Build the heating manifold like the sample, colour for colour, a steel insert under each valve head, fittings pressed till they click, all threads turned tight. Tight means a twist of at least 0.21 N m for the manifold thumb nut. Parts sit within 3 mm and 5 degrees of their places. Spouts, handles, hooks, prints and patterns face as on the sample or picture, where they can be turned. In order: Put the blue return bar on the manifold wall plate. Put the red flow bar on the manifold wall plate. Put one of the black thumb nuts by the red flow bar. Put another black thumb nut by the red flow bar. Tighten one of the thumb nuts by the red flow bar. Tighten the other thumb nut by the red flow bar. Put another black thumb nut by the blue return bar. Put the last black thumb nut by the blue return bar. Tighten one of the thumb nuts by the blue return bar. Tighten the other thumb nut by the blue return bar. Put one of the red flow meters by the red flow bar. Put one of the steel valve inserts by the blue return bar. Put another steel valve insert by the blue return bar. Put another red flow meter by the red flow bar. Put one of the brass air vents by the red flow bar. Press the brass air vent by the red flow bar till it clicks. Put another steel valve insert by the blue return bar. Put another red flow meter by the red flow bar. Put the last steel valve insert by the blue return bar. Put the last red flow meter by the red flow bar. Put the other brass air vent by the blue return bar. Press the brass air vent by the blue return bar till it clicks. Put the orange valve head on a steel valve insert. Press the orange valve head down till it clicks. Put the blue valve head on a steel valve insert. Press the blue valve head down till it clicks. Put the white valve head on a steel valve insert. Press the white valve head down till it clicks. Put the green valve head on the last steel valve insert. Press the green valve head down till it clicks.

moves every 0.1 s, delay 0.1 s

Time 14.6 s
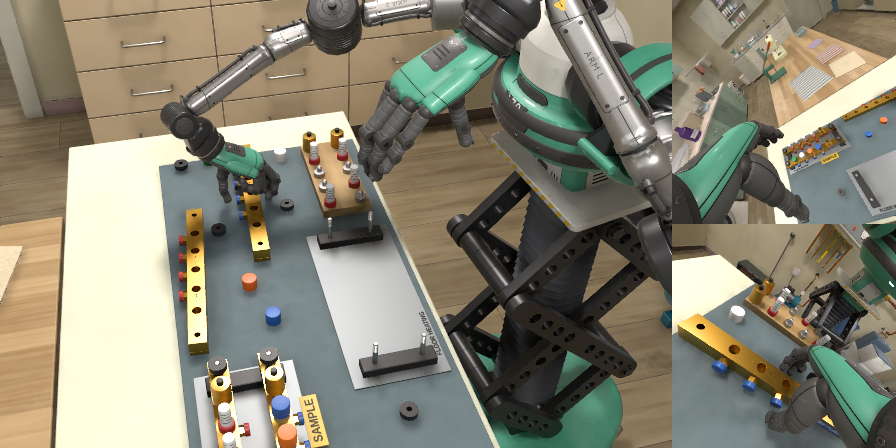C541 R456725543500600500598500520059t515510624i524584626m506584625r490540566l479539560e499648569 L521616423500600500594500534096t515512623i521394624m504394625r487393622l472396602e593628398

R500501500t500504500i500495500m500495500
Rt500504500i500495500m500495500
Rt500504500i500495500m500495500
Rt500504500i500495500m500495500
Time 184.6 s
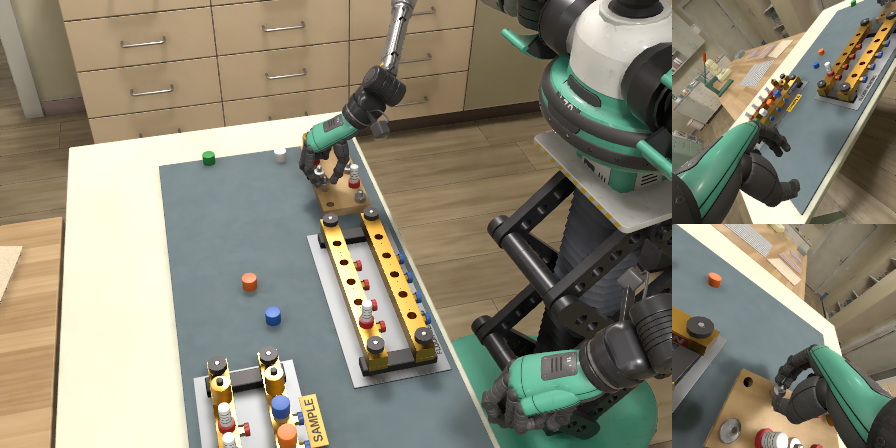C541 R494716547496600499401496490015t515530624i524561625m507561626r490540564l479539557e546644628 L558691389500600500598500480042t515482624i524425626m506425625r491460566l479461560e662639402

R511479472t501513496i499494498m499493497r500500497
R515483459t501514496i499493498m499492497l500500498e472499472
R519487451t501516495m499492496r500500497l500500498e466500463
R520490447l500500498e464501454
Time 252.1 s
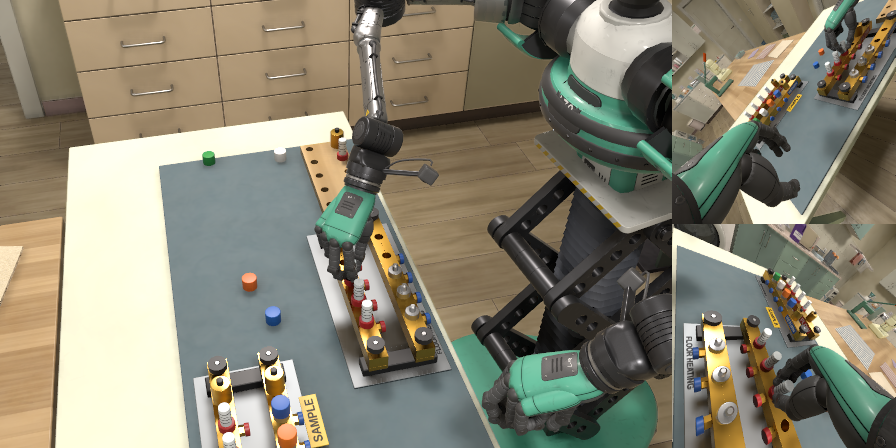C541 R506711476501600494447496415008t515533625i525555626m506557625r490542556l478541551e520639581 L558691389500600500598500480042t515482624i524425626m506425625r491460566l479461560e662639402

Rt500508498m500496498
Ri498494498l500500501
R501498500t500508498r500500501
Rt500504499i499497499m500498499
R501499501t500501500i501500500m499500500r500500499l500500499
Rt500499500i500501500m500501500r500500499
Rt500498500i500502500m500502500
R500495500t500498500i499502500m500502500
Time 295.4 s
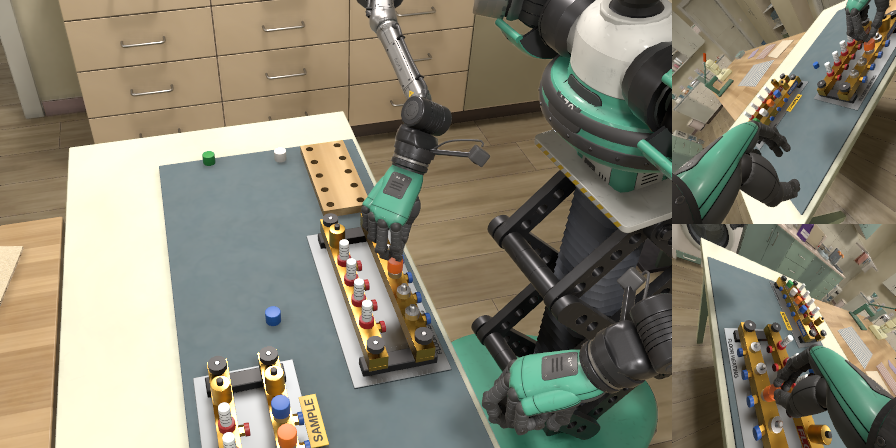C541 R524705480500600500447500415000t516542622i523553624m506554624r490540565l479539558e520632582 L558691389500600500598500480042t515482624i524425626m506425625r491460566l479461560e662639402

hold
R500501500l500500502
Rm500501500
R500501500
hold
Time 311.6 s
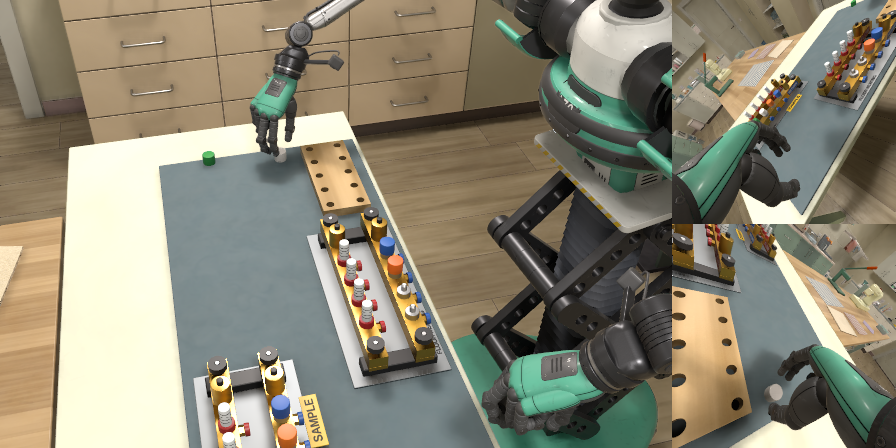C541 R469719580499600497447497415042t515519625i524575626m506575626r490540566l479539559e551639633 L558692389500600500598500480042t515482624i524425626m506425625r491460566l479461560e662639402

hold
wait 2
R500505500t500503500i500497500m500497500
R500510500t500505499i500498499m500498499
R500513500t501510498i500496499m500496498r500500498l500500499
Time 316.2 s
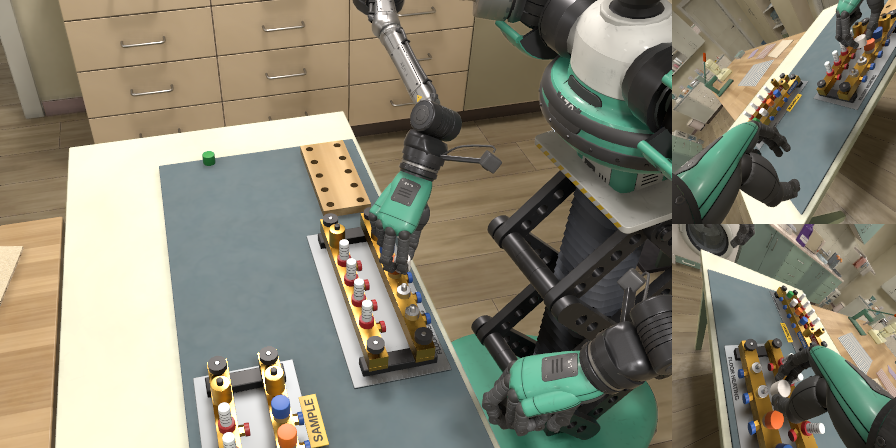C541 R527702469499600498448498415018t515531624i524563625m506565626r490543556l478542551e519633570 L558692389500600500598500480042t515482624i524425626m506425625r491460566l479461560e662639402

R500510500
hold
hold
hold
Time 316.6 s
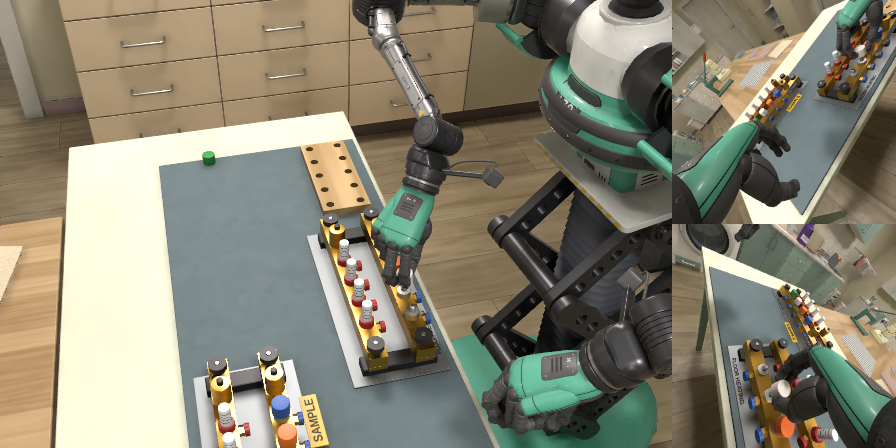C541 R528706468499600498448497415018t515531624i524563625m506565626r490543556l478542551e519634570 L558692389500600500598500480042t515482624i524425626m506425625r491460566l479461560e662639402

R501501501501500502500
R502502502501500504500
R502503502
R501503501
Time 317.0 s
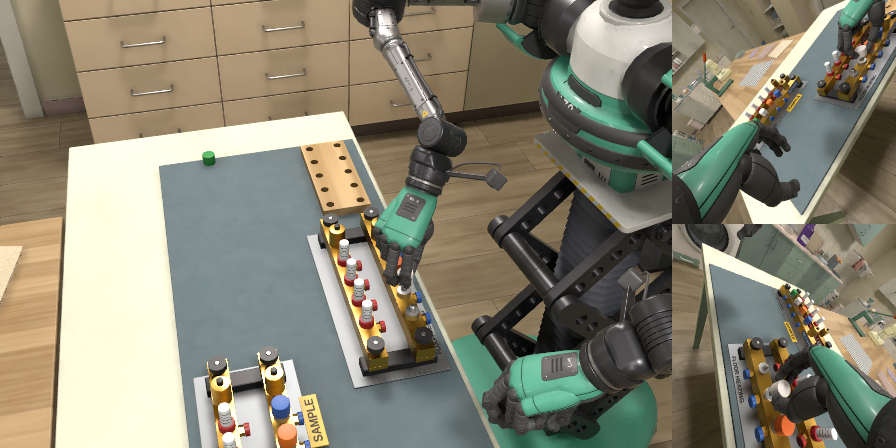C541 R528707469495600499448496415018t515531624i524563625m506565626r490543556l478542551e519635569 L558692389500600500598500480042t515482624i524425626m506425625r491460566l479461560e662639402

R500504501
R500505500
R500507500
R500506500
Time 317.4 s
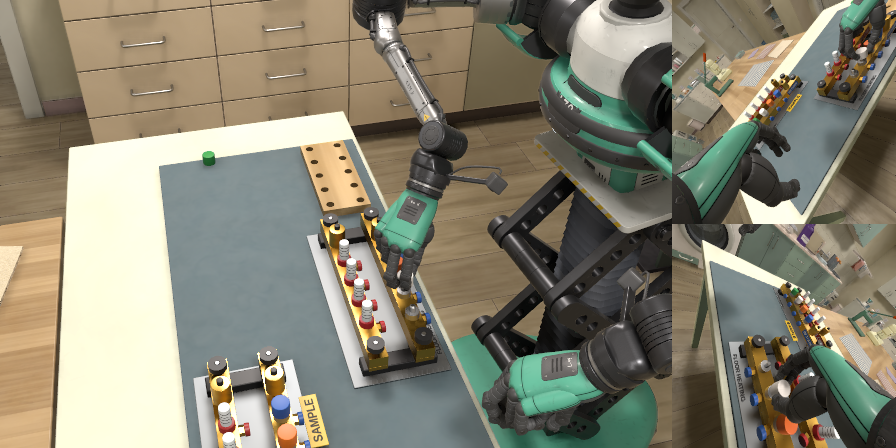C541 R528708469496600499448496415018t515531624i524563625m506565626r490543556l478542551e519635569 L558692389500600500598500480042t515482624i524425626m506425625r491460566l479461560e662639402

hold
Rt501514496i498494498m500491496
hold
hold
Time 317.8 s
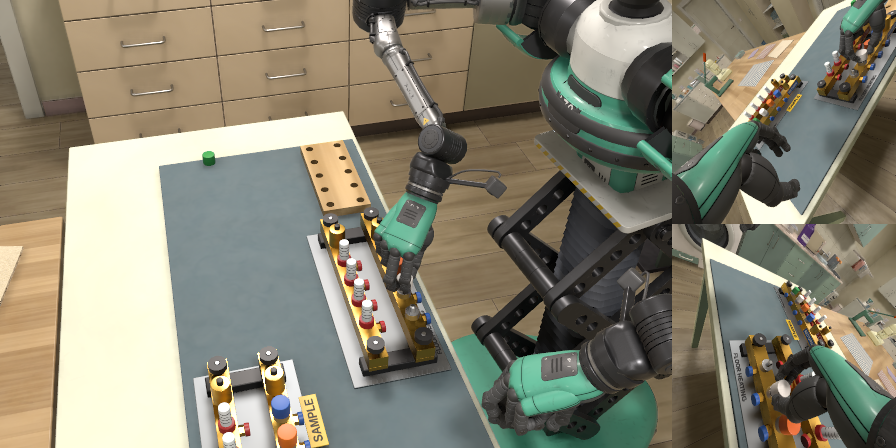C541 R528710469495600499448496415018t515531624i524563625m506564625r490543556l478542551e519636569 L558692389500600500598500480042t515482624i524425626m506425625r491460566l479461560e662639402

R500502500
R500503500t501510497i499495499m500493497e500498498
Rt500504499i500498500m500498499
R501499500t500499500i500501500m500501500
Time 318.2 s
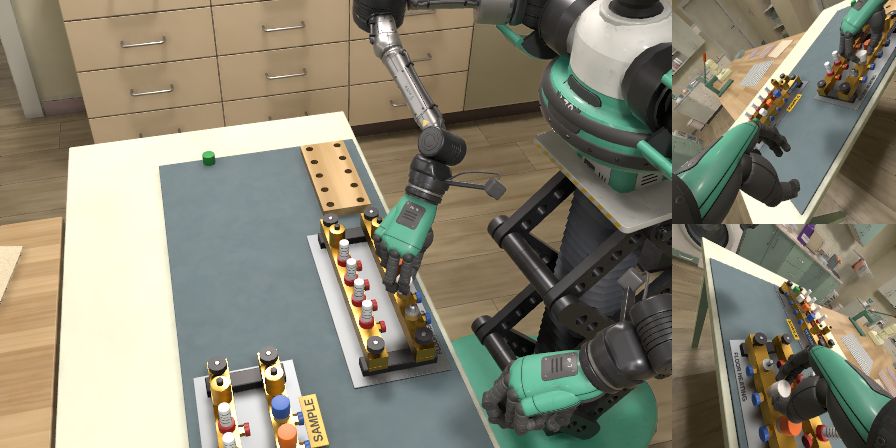C541 R528710469495600499448496415019t515530624i523563625m506565625r490543556l478542551e519636569 L558692389500600500598500480042t515482624i524425626m506425625r491460566l479461560e662639402

Rt500499500i500501500
R501498501t500498500i500502500m500502500
R499494500501500499500t500498500i500502500m500502500
R498489499501500497500t500497500i500503500m500503500
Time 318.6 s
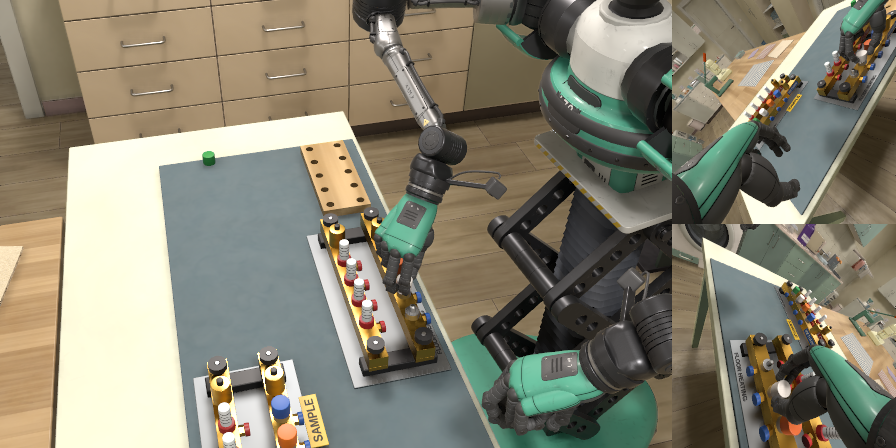C541 R528710469496600499448497415023t515528624i524565625m506568625r490543556l478542551e519635569 L558692389500600500598500480042t515482624i524425626m506425625r491460566l479461560e662639402

R498486499501500497500
R498486499500500497500t500498500m500501500r500498503l500500503
R499491499500500498500i500501500r500498506l500499504
R500496500r500498505l501498506
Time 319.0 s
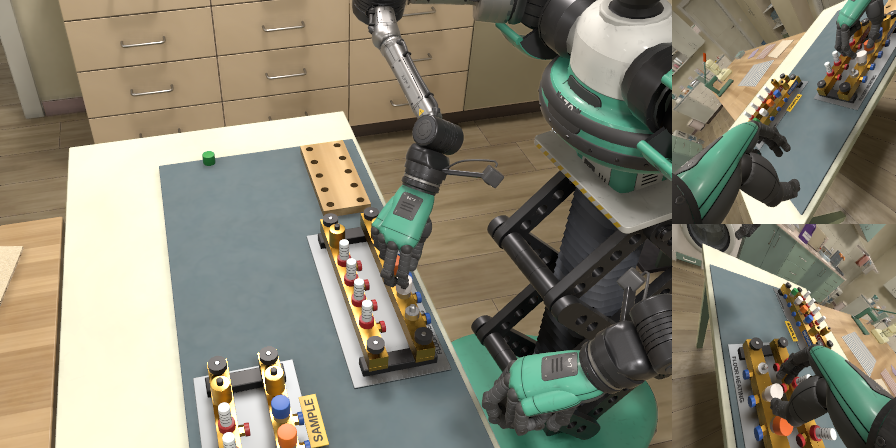C541 R527705468500600500448500415028t515526624i524568625m506569625r490541559l478541553e519633570 L558692389500600500598500480042t515482624i524425626m506425625r491460566l479461560e662639402

hold
Rt500503500i500497500m501497500r500500505l501499504
R500500500t500505500i500495500m501495500l500499503
R499501500t500505500m500495500
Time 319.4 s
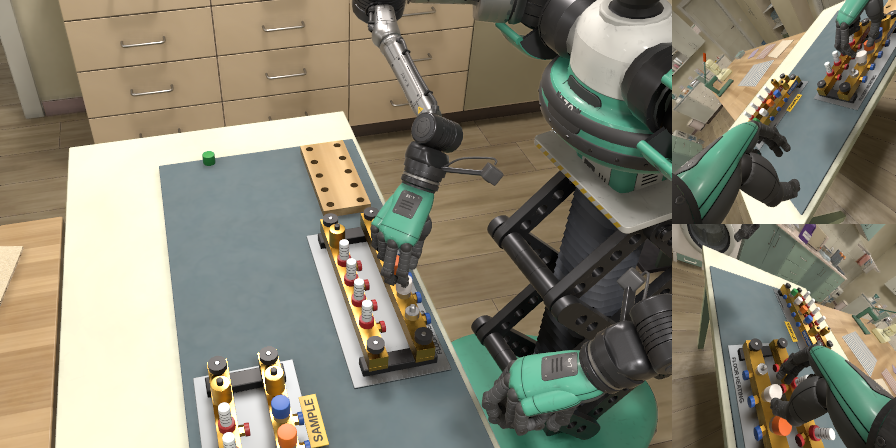C541 R528704468500600500448500415023t515528624i524566625m507567626r491540565l479539559e519633570 L558692389500600500598500480042t515482624i524425626m506425625r491460566l479461560e662639402

Rt500505500i500495500m500494500
Rt500504500i500495500m500494500
Rt500504500i500495500m500494500
Rt500504500i500495500m500494500
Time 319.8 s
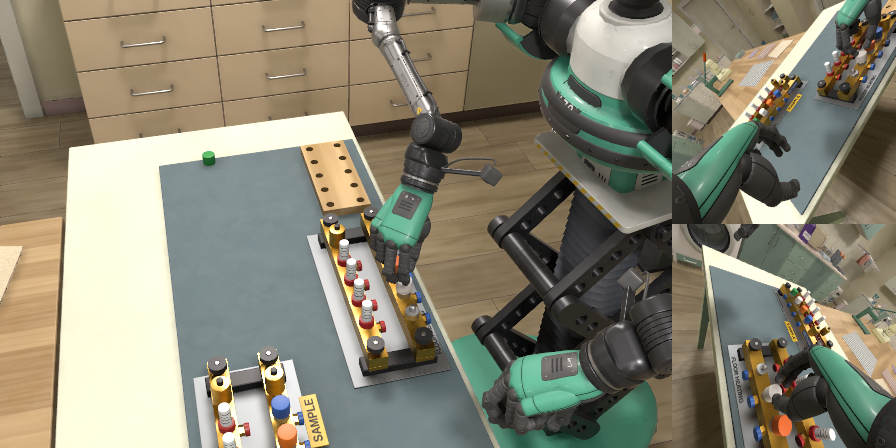C541 R527705468500600500448500415011t515533624i524560625m506560626r491540566l479539560e519633570 L558692389500600500598500480042t515482624i524425626m506425625r491460566l479461560e662639402

Rt500504500
Rt500504499i500498499m500498499
Rt500502500i500499500
hold
hold
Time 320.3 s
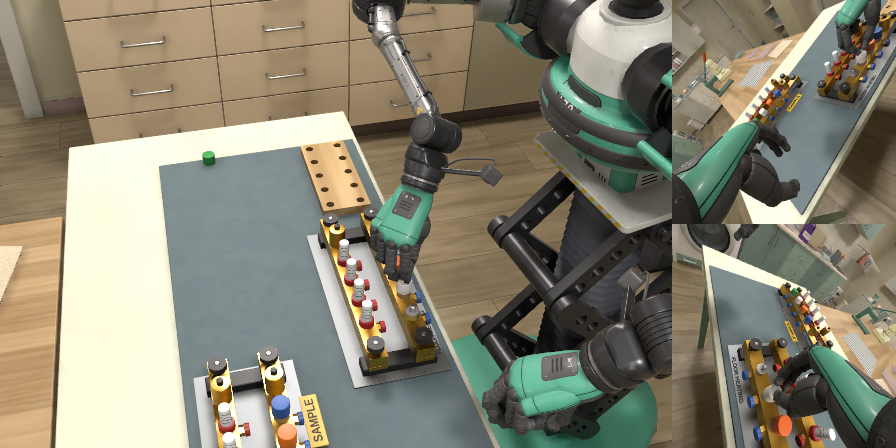C541 R527705468500600500448500415004t515537624i524556625m506556625r491540566l479539560e519633570 L558692389500600500598500480042t515482624i524425626m506425625r491460566l479461560e662639402

Rm500500501
R501501500
hold
R500501500
R500501501
hold
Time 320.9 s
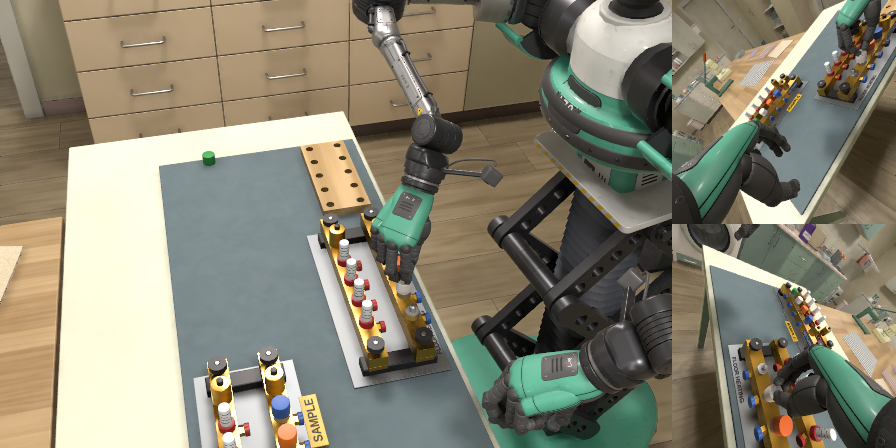C541 R527705468500600500448500415004t515537625i524556625m506556626r491540566l479539560e519633570 L558692389500600500598500480042t515482624i524425626m506425625r491460566l479461560e662639402

R500501500
R500503500
R500506500
R500509500
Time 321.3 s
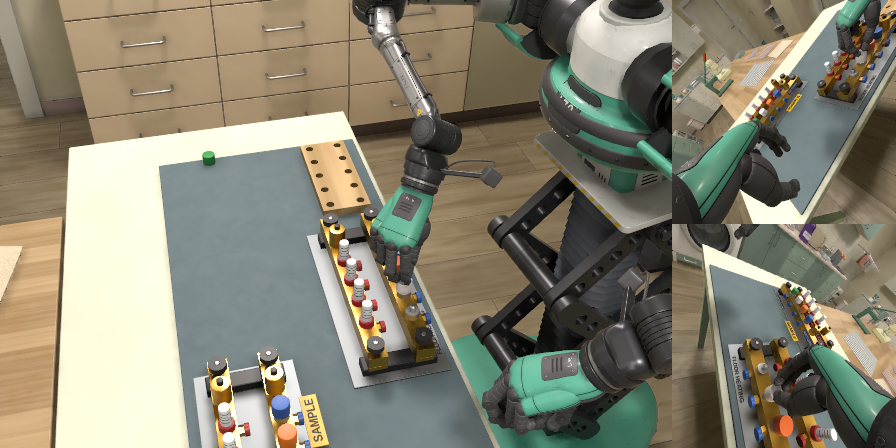C541 R527706468500600500448500415004t515537625i524556625m506556626r491540566l479539560e519634569 L558692389500600500598500480042t515482624i524425626m506425625r491460566l479461560e662639402

R500512501
R500515501
R500517501t500502500m500502501
Rt501503500
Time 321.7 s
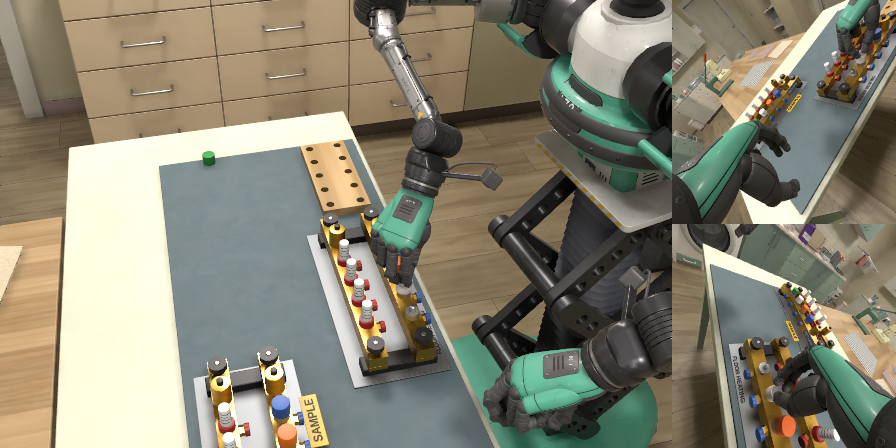C541 R528707468499600499448499415004t514536624i524556625m506554624r491540566l479539560e519635569 L558691389500600500598500480042t515482624i524425626m506425625r491460566l479461560e662639402

Rt502502500m500503501
R498510501e500500499
R498503501
R498498500t503501500m501502502
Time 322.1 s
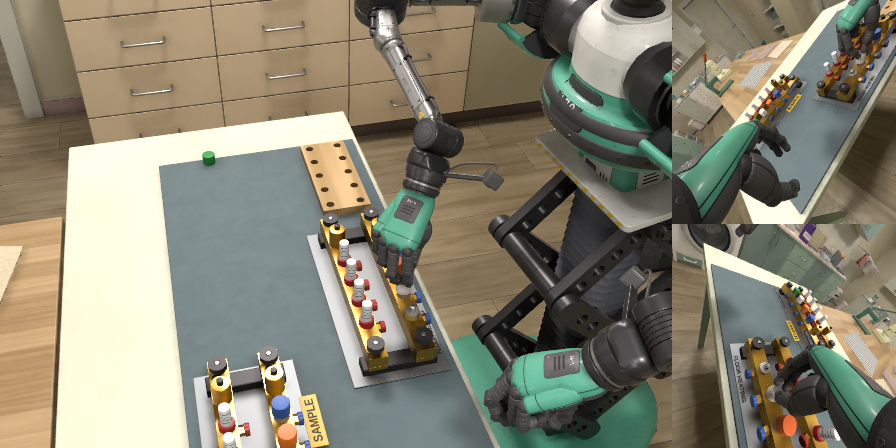C541 R528707468500600500448500415003t513538624i524556625m506556624r491540566l479539560e519634569 L558691389500600500598500480042t515482624i524425626m506425625r491460566l479461560e662639402

R498494500
R499494500t502501500
Rt500499500m500500499
Rt499499500m499499499
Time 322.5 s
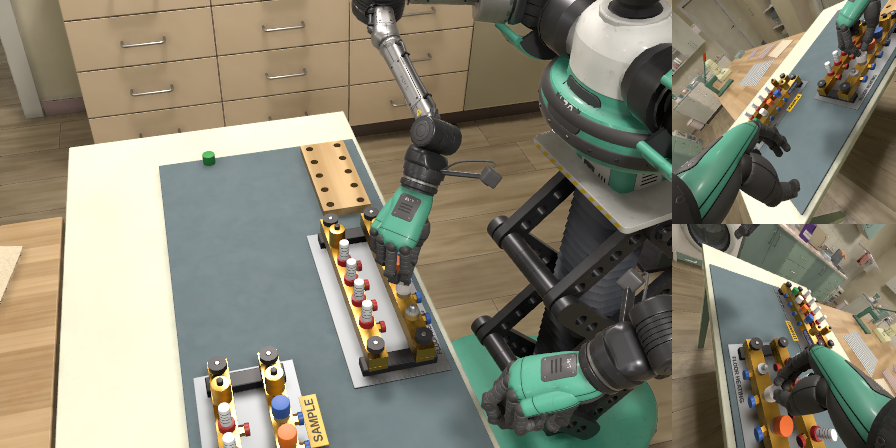C541 R527705468500600500448500415003t516539624i524556626m507557626r491540566l479539560e519633569 L558692389500600500598500480042t515482624i524425626m506425625r491460566l479461560e662639402

hold
hold
R499493502t500494500i500505500m500505500
R496486505500501500500t500497500i500503500m500502500
R488483514500502500500t500492500i500508500m500507500
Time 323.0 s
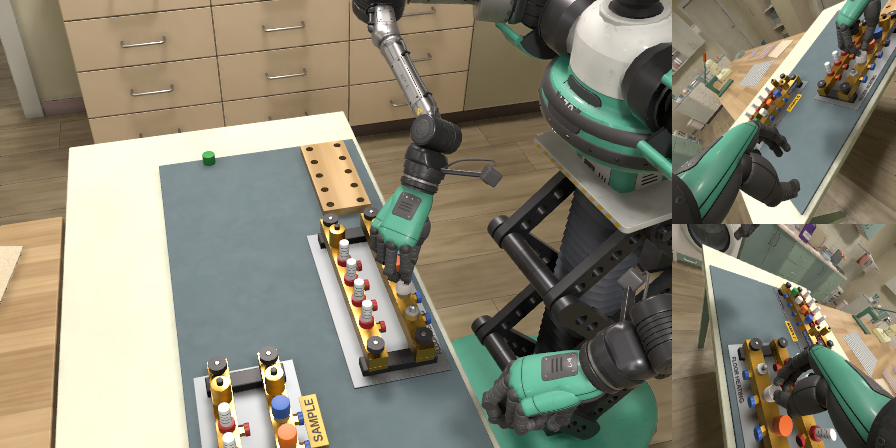C541 R527704469500600500447500415008t515536624i524558625m506559625r491540566l479539560e519632571 L558692389500600500598500480042t515482624i524425626m506425625r491460566l479461560e662639402

R479486525500503500500t500489500i500511500m500511500
R470491535500503500500t500485500i500515500m500515500e504491538
R465496541500503500500
R462500544500504500500
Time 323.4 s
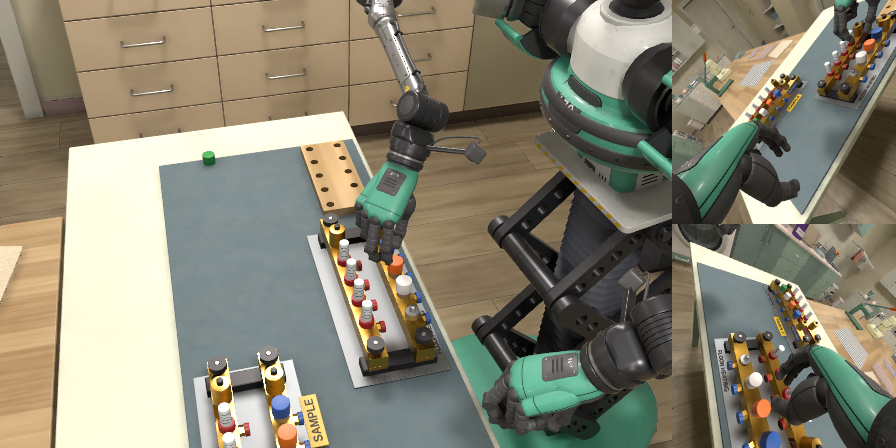C541 R520699477500600499445499417029t515525624i524569625m506569625r491540566l479539560e520629580 L558692389500600501598500480042t515482624i524425626m506425625r491460566l479461560e662639402

R463504544501504500500
R463505543501504500500
R462507543500505500500e513501535
R462507543500505500500
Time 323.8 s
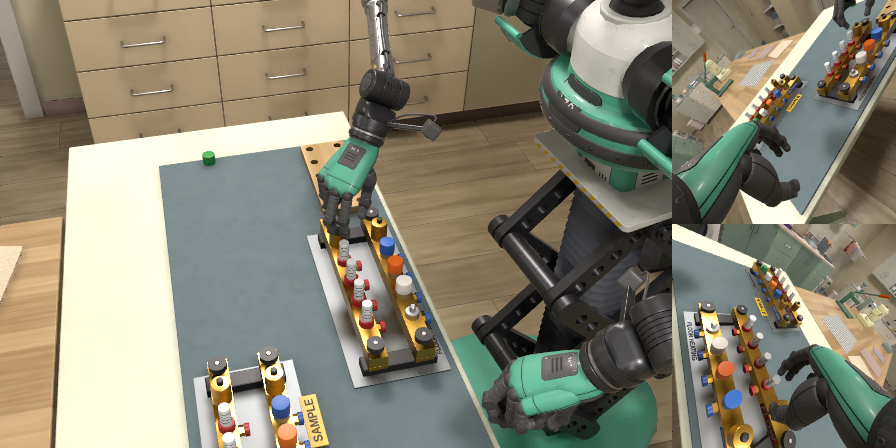C541 R503700497500600500440500420041t515519624i524575626m506575625r491540566l479539560e525630601 L558692389500600500598500480042t515482624i524425626m506425625r491460566l479461560e662639402

R463506543500505500500
R463506543500505500500
R463507544500505500500
R463508543500504500500
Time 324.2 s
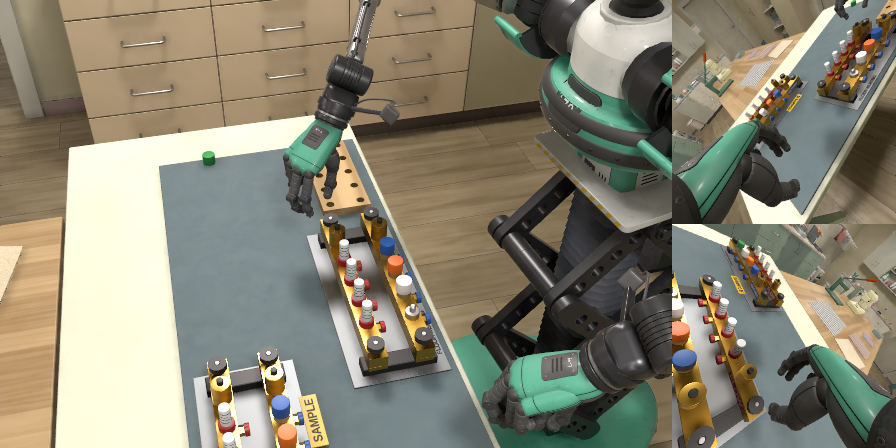C541 R487703514500600499434499425041t515519624i524575626m506575625r491540566l479539560e531632612 L558691389500600500598500480042t515482624i524425626m506425625r491460566l479461560e662639402

R463507543500504500500e511502516
R463507543500505500500e508501511
R463506542500505501500
R463507543500505501500
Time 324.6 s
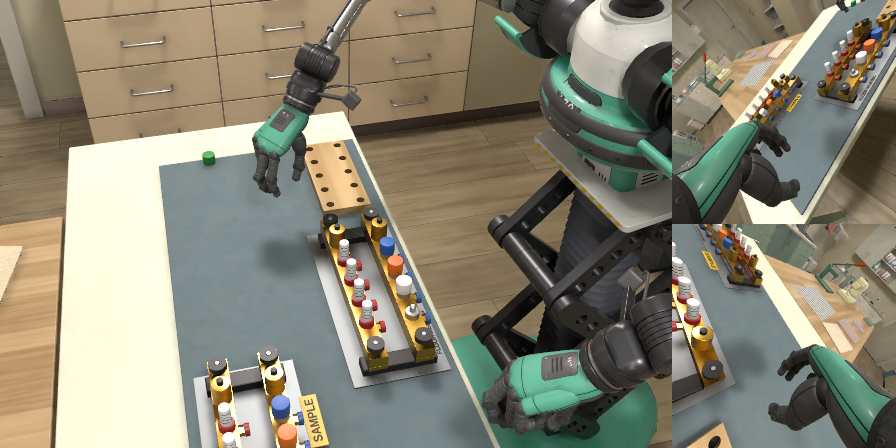C541 R472706532500600499429499429041t515519624i524575626m506575625r491540566l479539560e535634618 L558692389500600500598500480042t515482624i524425626m506425625r491460566l479461560e662639402

R463506543500505500500
R463506543500505500500
R463507542500504500500
R463507542500504501500
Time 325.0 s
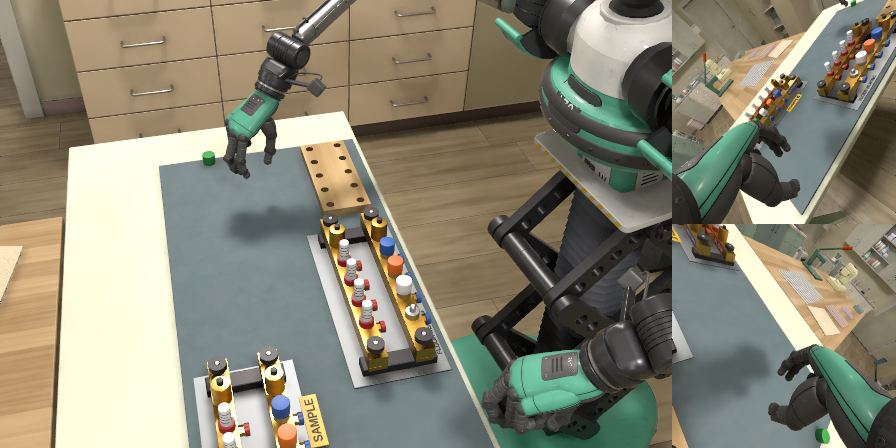C541 R457708549499600498425498434041t515519624i524575626m506575625r491540566l479539560e536636619 L558691389500600500598500480042t515482624i524425626m506425625r491460566l479461560e662639402

R463508543500504501500e495506494
R464509542500504501500e492506490
R464510541500504500500
R468513537500503500500
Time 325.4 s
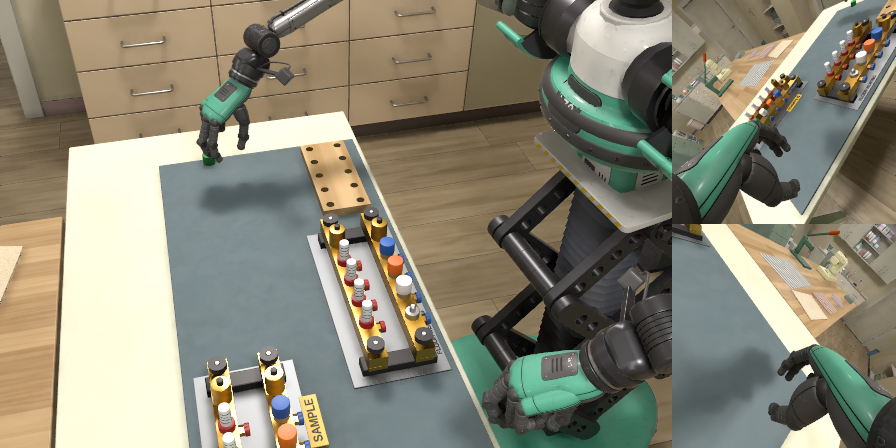C541 R442712566499600498421498439041t515519624i524575626m506575625r491540566l479539560e533640615 L558691389500600500598500480042t515482624i524425626m506425625r491460566l479461560e662639402

R473515531500503501500
R483516521
R491514511
R497508503501501500500
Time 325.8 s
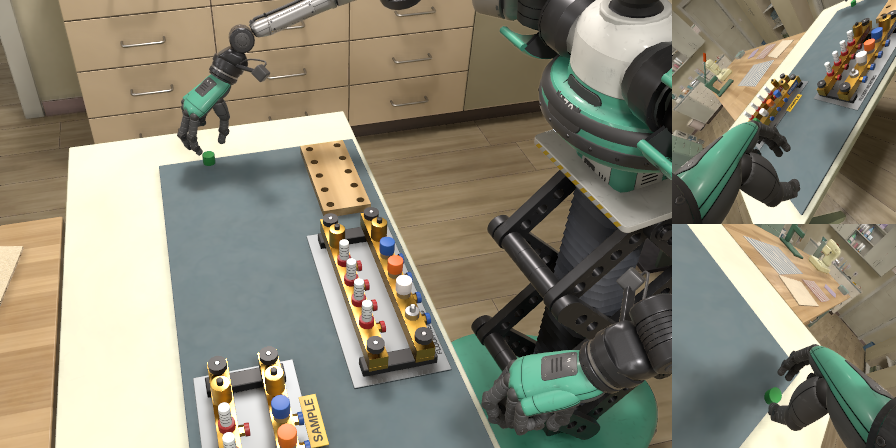C541 R433717576499600498419497441041t515519624i524575626m506575625r491540566l479539560e530645610 L558692389500600500598500480042t515482624i524425626m506425625r491460566l479461560e662639402

hold
hold
hold
R500506501t500503500i500497500m500497500
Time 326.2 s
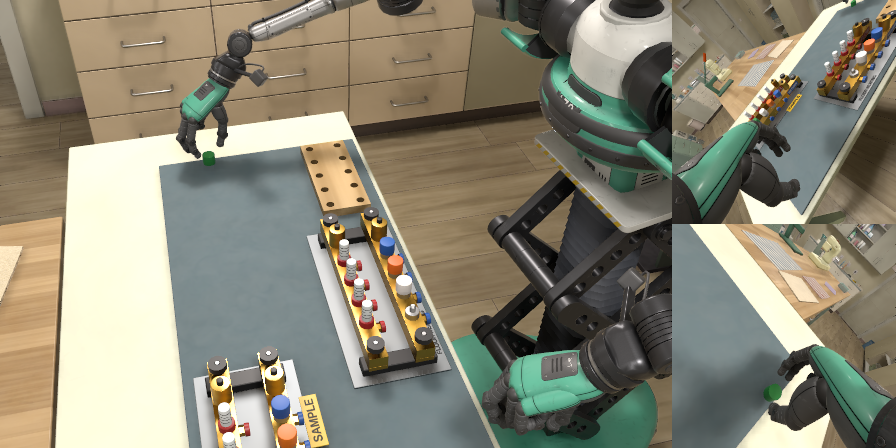C541 R432719577499600499419498442041t515519624i524575626m506575625r491540566l479539560e530646609 L558692389500600500598500480042t515482624i524425626m506425625r491460566l479461560e662639402

R500511500t500504500i500498500m500498500
R500514500t500509499i500496499m500496499r500500498l500501498
R499512500t500504500i500496500m500496500r499500500l501500500
R500509500t500504500i500495500m500495500
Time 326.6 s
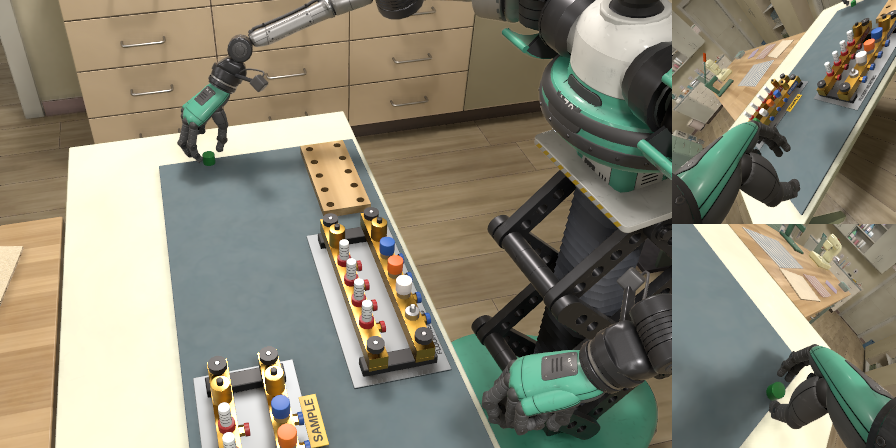C541 R432723577499600499419498442035t515523624i524573625m506573625r491540566l478539559e529648607 L558692389500600500598500480042t515482624i524425626m506425625r491460566l479461560e662639402

R500504500t500502500m500496500r500500501l500500501
R500501500t500503500i500495500m500495500
Rt500503500i500495500m500495500
Rt500503500i500495500m500495500
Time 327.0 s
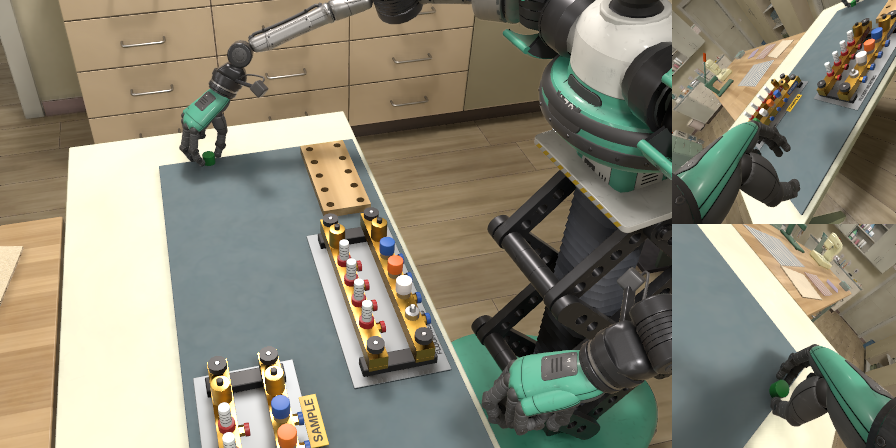C541 R432725577499600499419498442024t515527624i524566625m506566625r490540566l478539560e529650606 L558692389500600500598500480042t515482624i524425626m506425625r491460566l479461560e662639402

Rt500501500i500495500m500495500
Ri500499500m500499500
Rt500506499i499498499m500498499r500500499l501500499
Rt501513497i499496499m500496498r500500497l501500497
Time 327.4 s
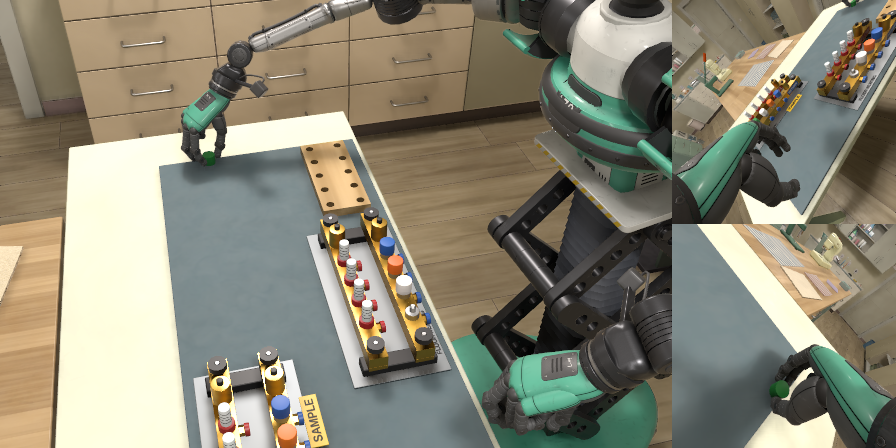C541 R432725577498600499419498442021t515527625i524563626m506563626r490540566l478539560e529650606 L558692389500600500598500480042t515482624i524425626m506425625r491460566l479461560e662639402

Rt501515496i499494498m500494497
R500499500r500500497
R501493500t501514496i499492498m500492497r500500497l500500498
R502486497l501500498
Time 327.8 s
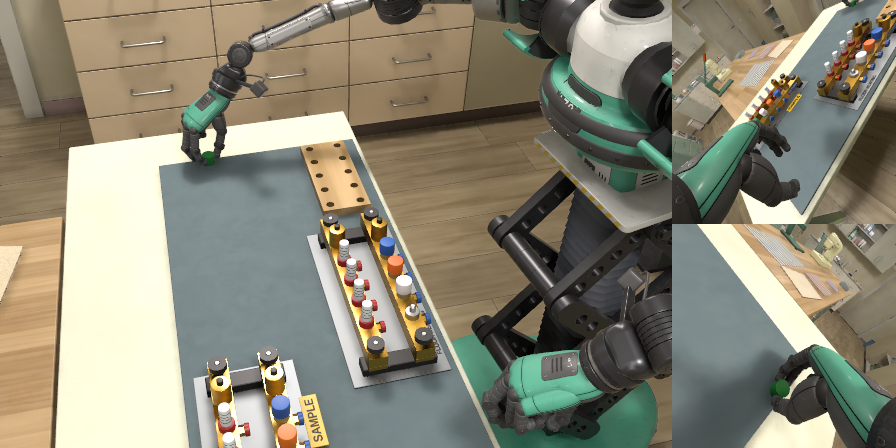C541 R432725577499600499419498442018t516530624i524563625m506563625r490540563l479539557e529649607 L558692389500600500598500480042t515482624i524425626m506425625r491460566l479461560e662639402

R510480488r500500497l501501498
R519478476r500500497l500501498e509477519
R528480466e511473520
R534483458500500500500m499493498r500501497l500500498
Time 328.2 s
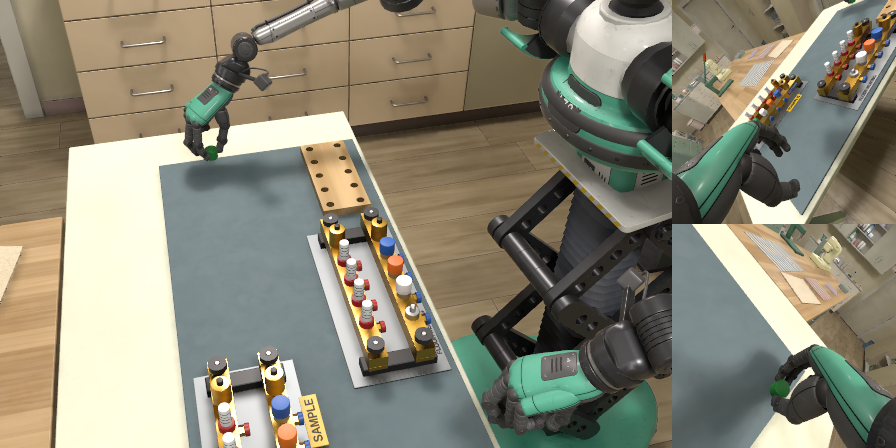C541 R437717571498600499419498442018t516529624i524562626m506563625r491540559l479540554e532641613 L558692389500600500598500480042t515482624i524425626m506425625r491460566l479461560e662639402

R537487455
R537487454l500501498
R537489454
R538489453500500500500r499501499
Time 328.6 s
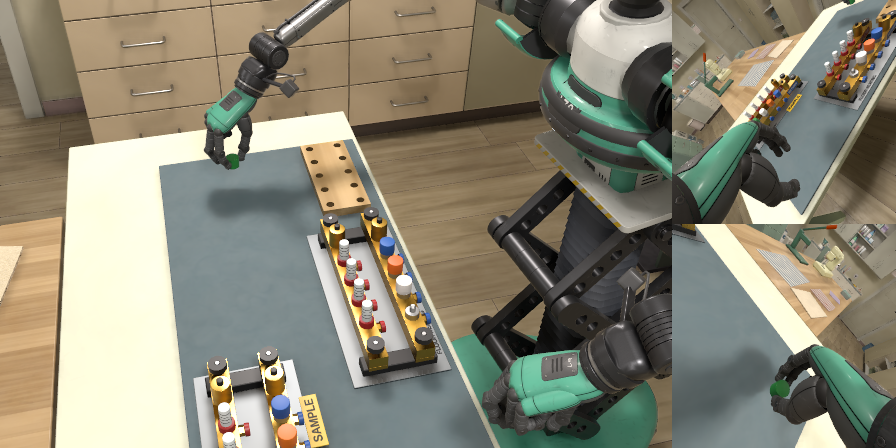C541 R452712553498600499419498442018t516529624i524563626m506563625r491541557l479541552e535635617 L558692389500600500598500480042t515482624i524425626m506425625r491460566l479461560e662639402

R538490453e497490495
R537489453
R537490453
R538491454
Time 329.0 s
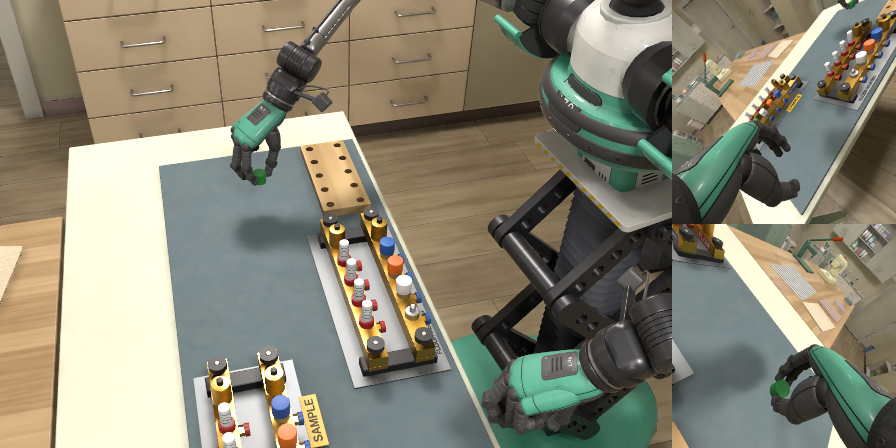C541 R467708534498600499419498441018t516529624i524563626m506563625r490542556l478541551e533632615 L558691389500600500598500480042t515482624i524425626m506425625r491460566l479461560e662638402

R537490454499501500500e489495483
R537489454e488493480
R537489454e486494474
R537488453e486493472
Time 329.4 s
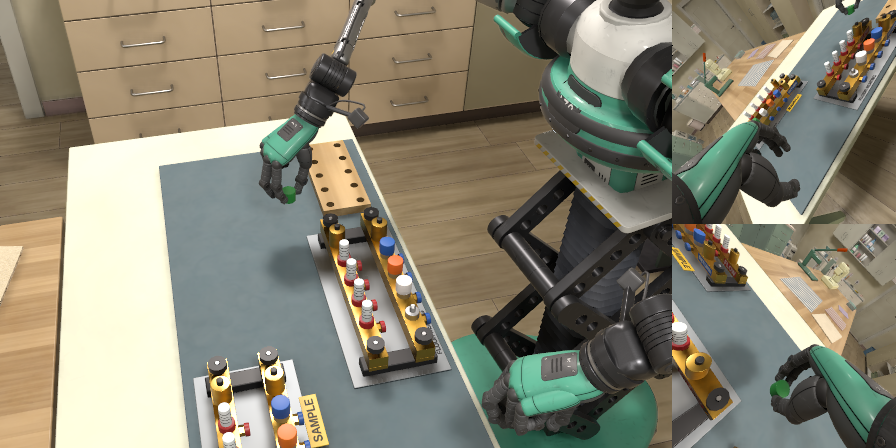C541 R482704516498600498418498442018t516529624i524563626m506563625r490542556l478541551e528630607 L558692389501600500598500480042t515482624i524425626m506425625r491460566l479461560e662639402

R538491453e485494466
R538490453e486494463
R538490454e487494460
R538490454e489495457 Le500499499
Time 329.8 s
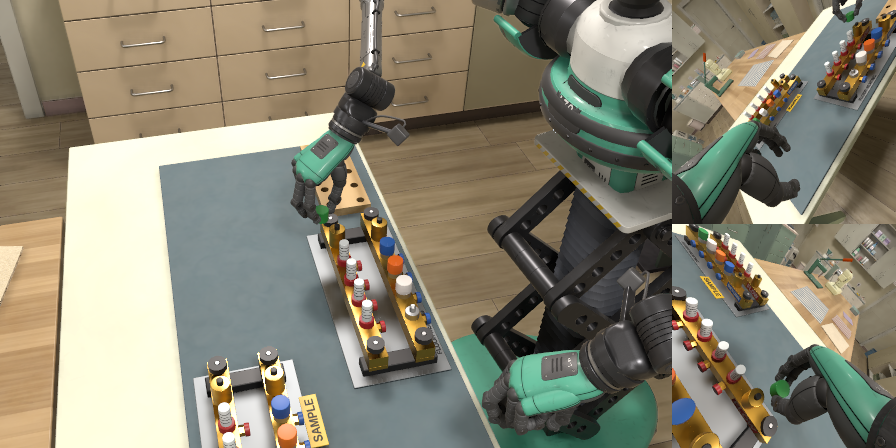C541 R498700497498600499418498442018t516529624i524563626m506563625r490542556l478541551e522627592 L558692389500600500598500480042t515482624i524425626m506425625r491460566l479461560e662639402

R537490454e492494453
R537488453
R539493454
R539496454
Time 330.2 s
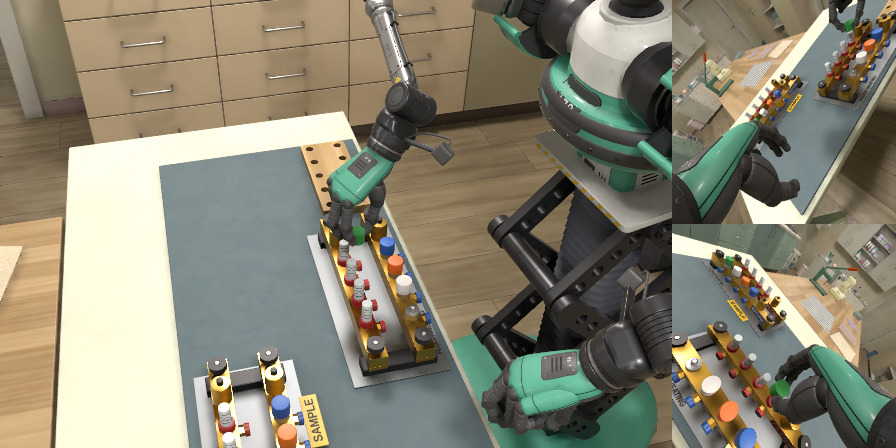C541 R513696478499600499419498442018t516529624i524563626m506563625r490542556l478541551e520626573 L558691389500600500598500480042t515482624i524425626m506425625r491460566l479461560e662638402

R535500456e504501449
R531506460499500501500e506503454
R525514470e507509461
R518521479e505513473
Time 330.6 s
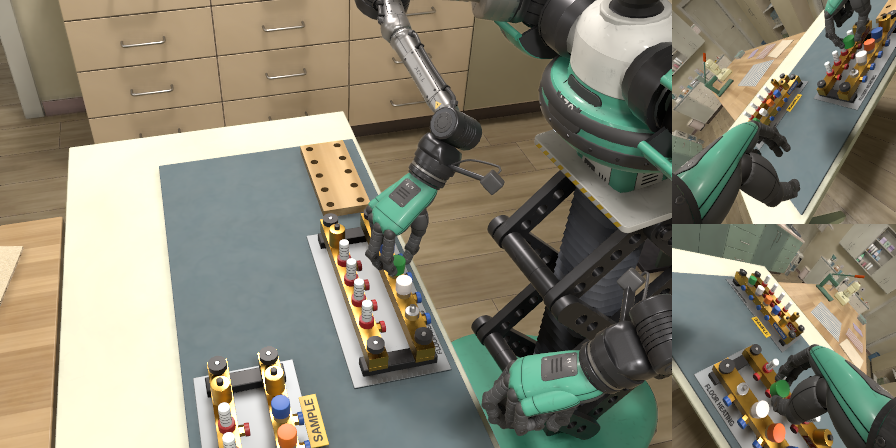C541 R526697461498600499419498442018t516529624i524563626m506563625r490542556l478541551e522628554 L558692389500600500598500480042t515482624i524425626m506425625r491460566l479461560e662639402

R509522490
R504519497
R500510500
hold
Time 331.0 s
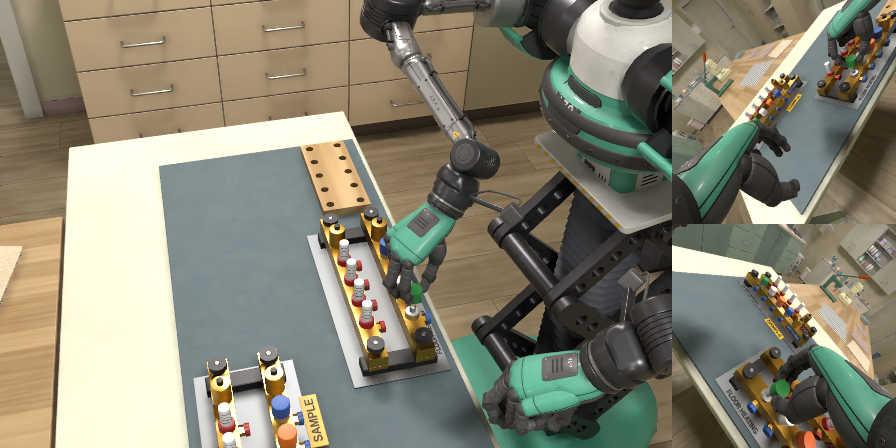C541 R530705457498600498418497442018t516529624i524563626m506563625r490542556l478541551e523631549 L558692389500600500598500480042t515482624i524425626m506425625r491460566l479461560e662639402

hold
hold
R501501500500500498500
R501502500500500497500t500514496r500501499l500501499
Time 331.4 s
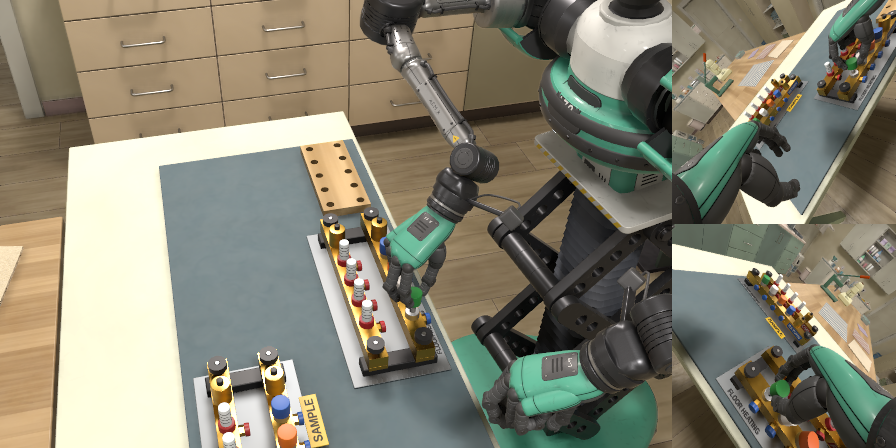C541 R530706457499600498419498442018t516529624i524562626m506563625r490542556l478541551e523632549 L558692389500600500598500480042t515482624i524425626m506425625r491460566l479461560e662639402

R500503501
R500503501
R500505500
R500505500
